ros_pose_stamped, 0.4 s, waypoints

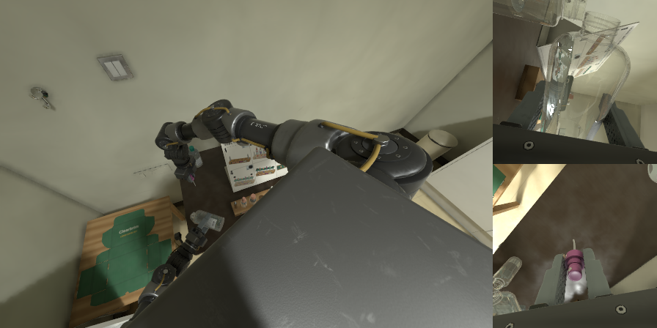R 599 -148 152, 0 0 -100, 56 -83 0, 21. L 390 -95 100, 27 -96 0, -1 -1 100, 62. Base. Head -44 54. Camera 103 -51 864, 42 -41 -81, -70 -72 0
right_pose: {position: {x: 0.5993, y: -0.1477, z: 0.1520}, orientation: {x: 0.956, y: 0.294, z: -0.002, w: 0.000}}
right_gripper: {position: 0.0215}
left_pose: {position: {x: 0.3900, y: -0.0951, z: 0.0999}, orientation: {x: 0.702, y: 0.094, z: 0.101, w: 0.698}}
left_gripper: {position: 0.0621}
base: {forward: 0.0000, left: 0.0000, turn_left: 0.000}
head: {pan: -0.771, tilt: 0.950}

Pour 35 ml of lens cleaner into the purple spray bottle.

right_pose: {position: {x: 0.5992, y: -0.1474, z: 0.1522}, orientation: {x: 0.956, y: 0.294, z: -0.002, w: 0.000}}
right_gripper: {position: 0.0124}
left_pose: {position: {x: 0.3844, y: -0.0984, z: 0.1121}, orientation: {x: 0.724, y: 0.015, z: 0.179, w: 0.666}}
left_gripper: {position: 0.0564}
base: {forward: -0.0001, left: 0.0000, turn_left: 0.001}
head: {pan: -0.768, tilt: 0.949}
